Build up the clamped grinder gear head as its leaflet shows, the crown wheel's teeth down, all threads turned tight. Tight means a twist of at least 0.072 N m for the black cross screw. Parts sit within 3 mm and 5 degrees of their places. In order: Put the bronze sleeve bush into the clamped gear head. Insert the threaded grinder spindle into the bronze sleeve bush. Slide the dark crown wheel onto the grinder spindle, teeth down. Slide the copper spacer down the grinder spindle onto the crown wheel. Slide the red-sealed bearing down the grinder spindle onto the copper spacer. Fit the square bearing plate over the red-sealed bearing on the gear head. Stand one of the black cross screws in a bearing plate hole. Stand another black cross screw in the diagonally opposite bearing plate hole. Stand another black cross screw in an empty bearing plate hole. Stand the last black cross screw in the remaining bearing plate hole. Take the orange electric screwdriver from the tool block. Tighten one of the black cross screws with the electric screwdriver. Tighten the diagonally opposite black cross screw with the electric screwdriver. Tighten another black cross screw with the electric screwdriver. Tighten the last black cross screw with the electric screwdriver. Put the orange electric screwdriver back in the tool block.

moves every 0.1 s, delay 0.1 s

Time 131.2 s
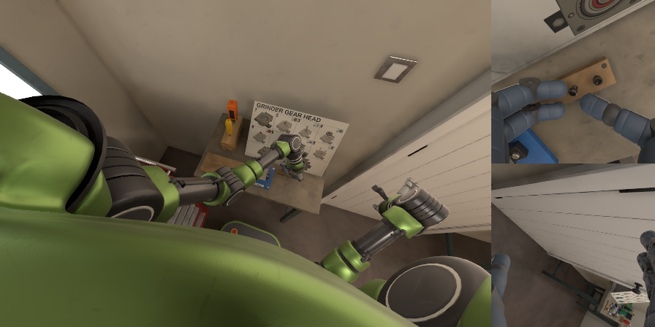C566 R634670290559564548550423541126t500425646i512574647m488574647e548654220 L555724333500600499565499424012t500515629i512486630m488486630e481645291 E520566

L500496502
L499499500
L498502498501501500500
L498503497
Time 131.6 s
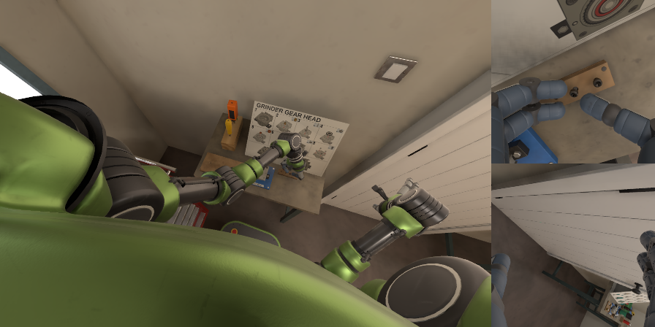C566 R634670290559564548550423541126t500425646i512574647m488574647e548654220 L555723333501600498566498425012t500515629i512486630m488486630e481644291 E520566

hold
hold
hold
L496503498500501501500
L494506496501501501500
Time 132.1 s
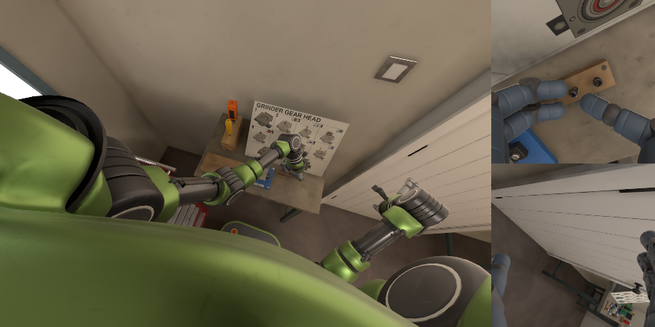C566 R634670290559564548550424541126t500425646i512574647m488574647e548654220 L555724333501600499565499424012t500515629i512486630m488486630e481645291 E520566

L494505496
hold
L498500499
hold
